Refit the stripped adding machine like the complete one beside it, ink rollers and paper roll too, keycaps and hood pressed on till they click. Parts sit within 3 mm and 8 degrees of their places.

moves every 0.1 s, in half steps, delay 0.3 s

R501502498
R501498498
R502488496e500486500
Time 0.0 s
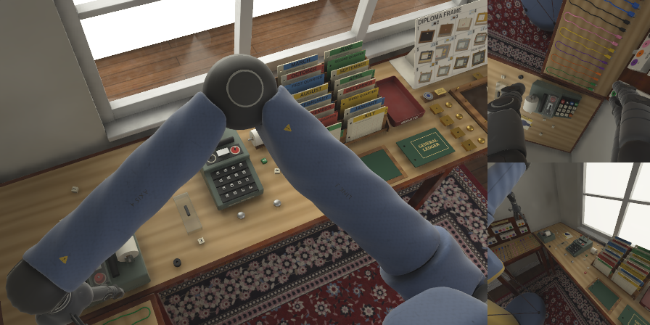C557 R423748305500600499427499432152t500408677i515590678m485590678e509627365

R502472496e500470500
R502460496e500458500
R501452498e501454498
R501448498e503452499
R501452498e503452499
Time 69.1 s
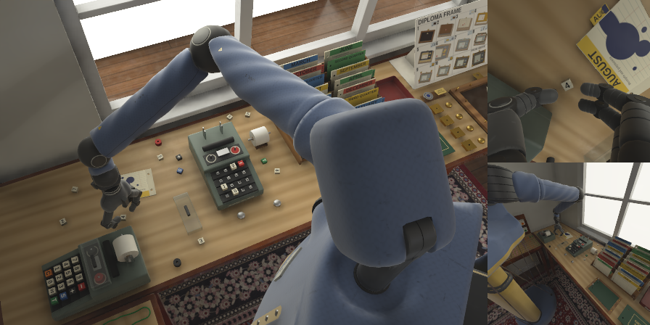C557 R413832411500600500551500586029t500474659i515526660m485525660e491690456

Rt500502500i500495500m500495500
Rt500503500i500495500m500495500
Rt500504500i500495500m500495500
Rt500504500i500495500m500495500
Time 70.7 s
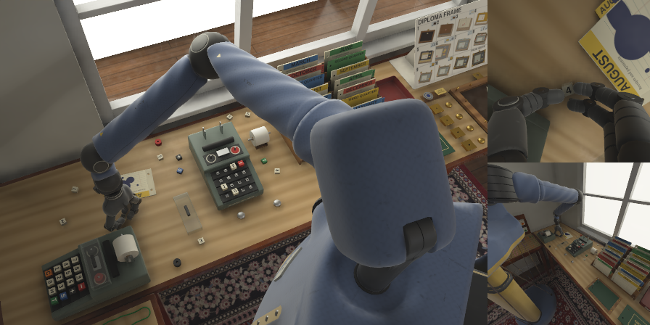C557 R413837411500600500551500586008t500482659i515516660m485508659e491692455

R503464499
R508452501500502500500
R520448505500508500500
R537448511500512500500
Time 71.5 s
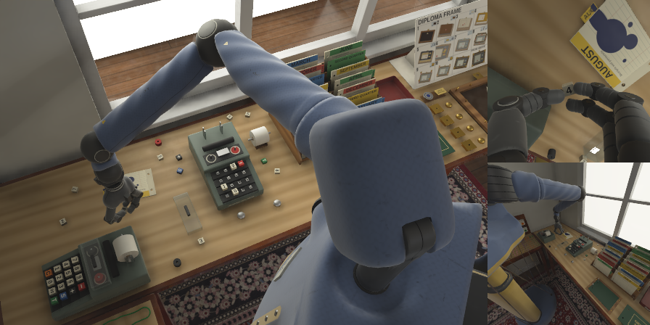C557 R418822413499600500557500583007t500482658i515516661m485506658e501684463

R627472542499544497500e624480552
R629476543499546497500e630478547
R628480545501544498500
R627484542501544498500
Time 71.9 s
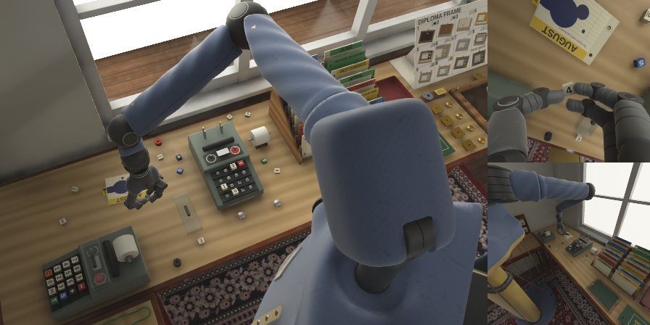C557 R441815421499600500577500564007t500482658i515516661m485506658e524679475

R625488543500544500500
R623492543498542499500
R612498537499538497500
R595504531501532498500
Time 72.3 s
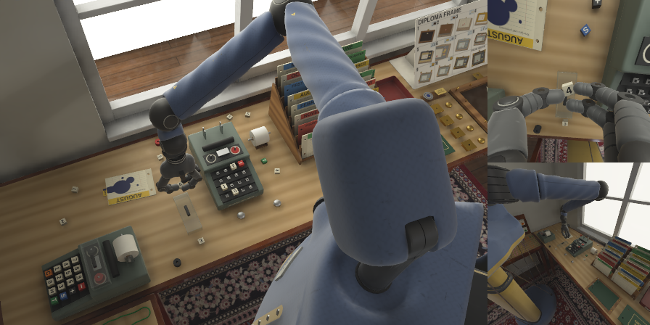C557 R472810432499600500595501532007t500482658i515516661m485506658e553676482

R569514522501524498500
R546524514501516498500e544492501
R525526507501508498500
R508520501500504500500
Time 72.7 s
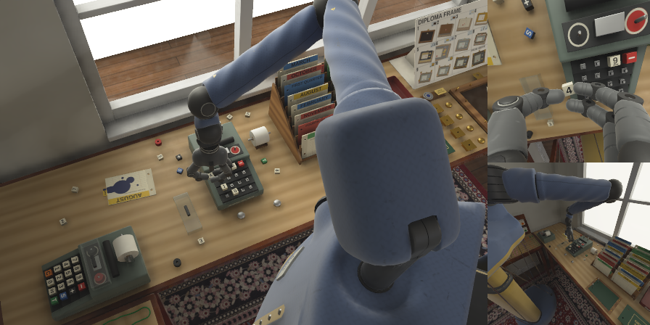C557 R492811439499600500600501508007t500482658i515516661m485506658e575674483

R503512497
Rt500504499i500494497
hold
hold
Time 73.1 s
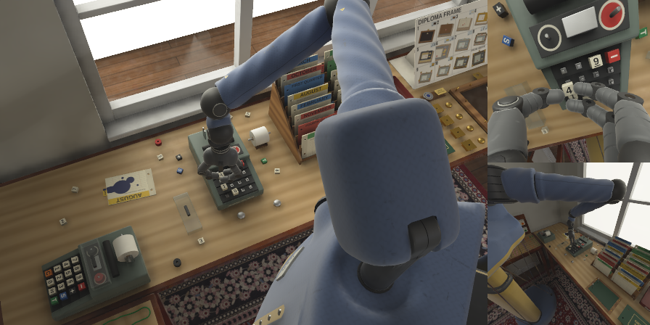C557 R496815440500600500600500504007t500482658i515516661m485506658e577674483

R501500498
hold
hold
hold
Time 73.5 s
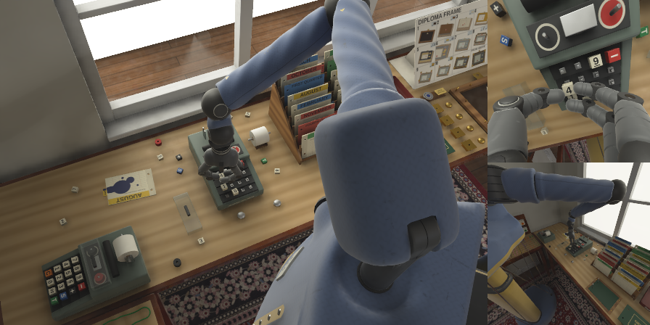C557 R496815440500600500600500504007t500482659i515516661m485506658e577674483

R501502498500498500500
R499506497500494500500
R499510496500492500500
R499512496502492501500
R499512497
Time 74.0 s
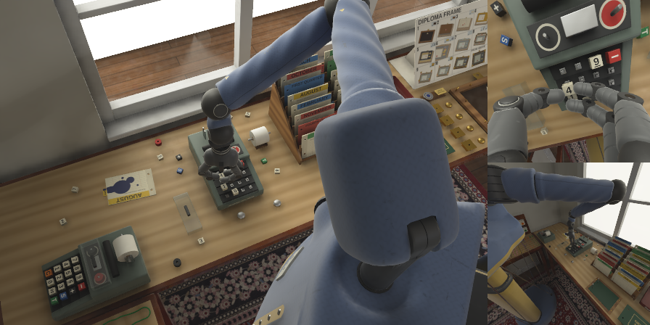C557 R496816440500600500600500506007t500482659i515516661m485506658e577675483

R501512498500498500500
R501512496
R501510496
R501506498
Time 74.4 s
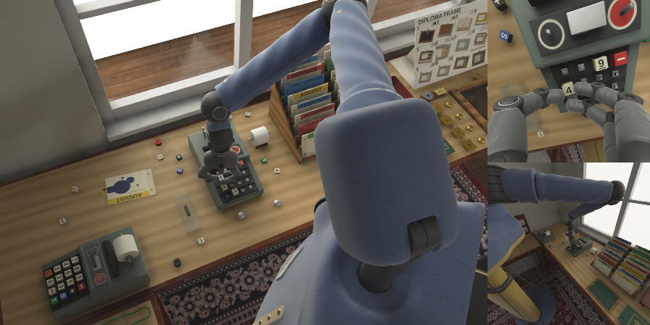C557 R495818440500600500600500509007t500482659i515516661m485506658e576676483

R501504498
hold
hold
hold
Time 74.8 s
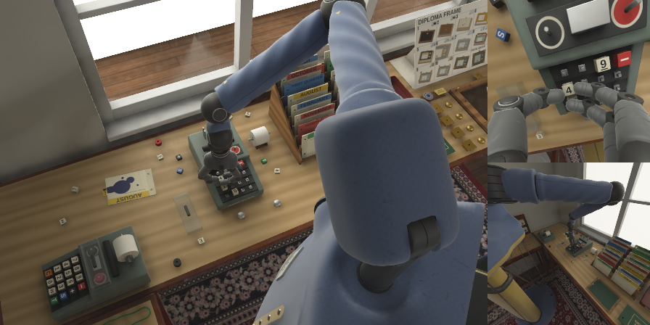C557 R495820440500600500600500510007t500482659i515516661m485506658e575676483

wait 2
Rt500502499i500497498
Rt500499500i500499500
Rt500498500i500502500m500502500
Rt500497500i500503500m500503500
Rt500494500i500507500m500511501
Rt500489499i500512499m500519501
Rt500492500i500508500m500517501
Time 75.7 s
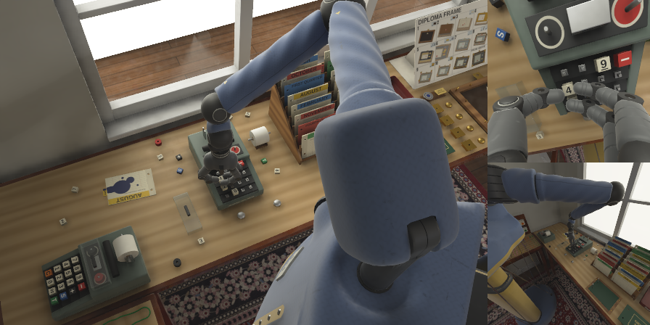C557 R495820440500600500600500510010t500480659i515518661m485508658e575676483

Rt500495500i500505500m500511501
Rt500499500
hold
hold
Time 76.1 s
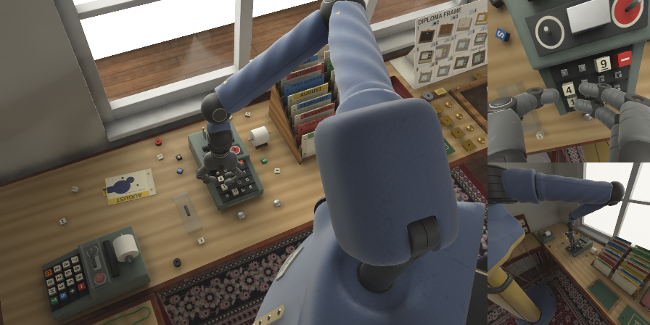C557 R495820440500600500600500510032t500471659i515527660m485525659e575676483

hold
R501494496
R501484498
R502470501500502500500
R502458507500508500500
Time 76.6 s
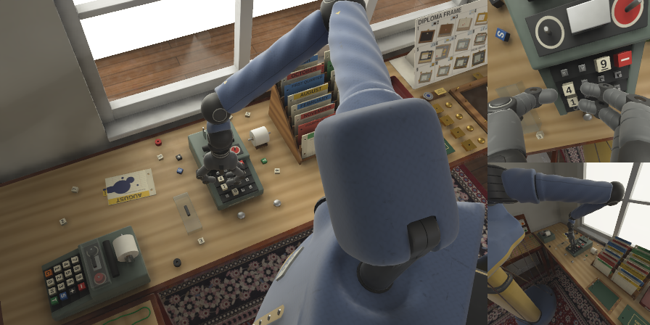C557 R495820440500600500600500510035t500471659i515528660m485527660e575676483

R504452520500520500500
R503450539500534500500
R504452561500554500500
R505454582501572498500e547472497
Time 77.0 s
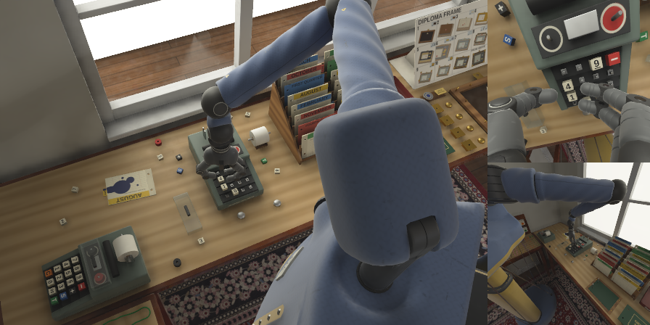C557 R495812442500600500600500503035t500471659i515528660m485527660e580673483

R506458599501586498500e544474496
R507464606501594498500e544476496
R506468610502598501500e535480495
R507472613503598499500e531486496
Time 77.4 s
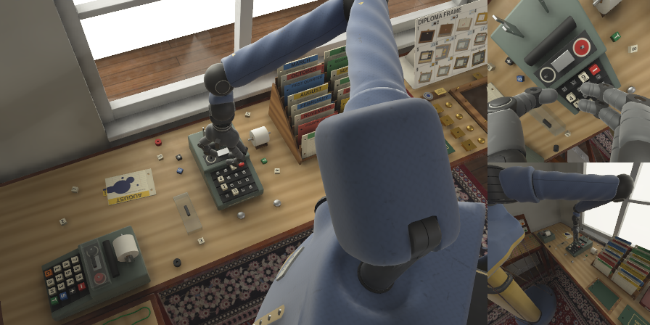C557 R497802459500600500589500455035t500471659i515528660m485527660e589668482

R507478613501598498500e516496497
R508488611501598498500e509496499
R507498613503598499500e500498500
R507508613504598499500e491506501
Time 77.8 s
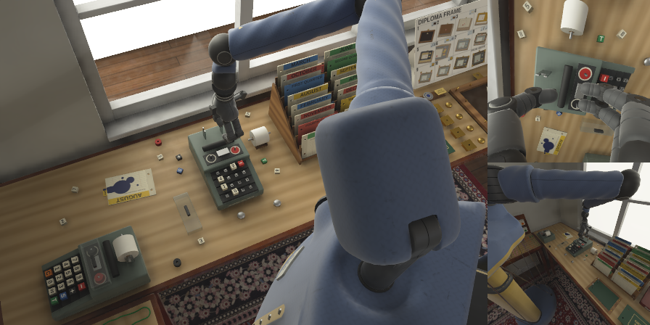C557 R498795486500600499528499404035t500471659i515528660m485527660e595665481

R509526607503596499500e478510503
R507544602502592501500e466516505
R505566589502580501500
R505588570504562499500
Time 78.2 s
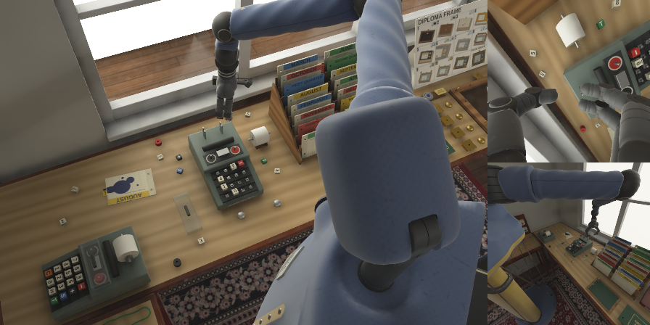C557 R500797508501600499466499406035t500471659i515528660m485527660e593666482

R503598547504544499500
R502600526504526501500
R501586509502512501500
R503564499
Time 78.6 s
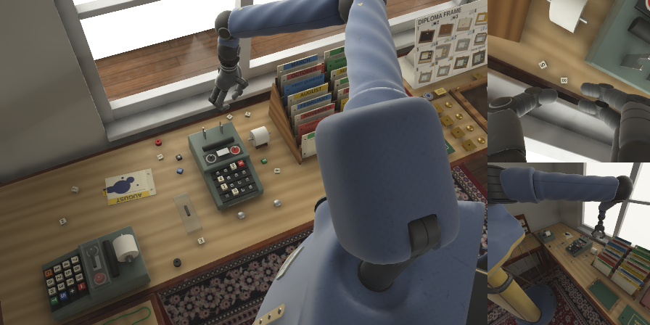C557 R501814524501600499426500433035t500471659i515528660m485527660e584673483

R500536494
R499514496
hold
R501500496
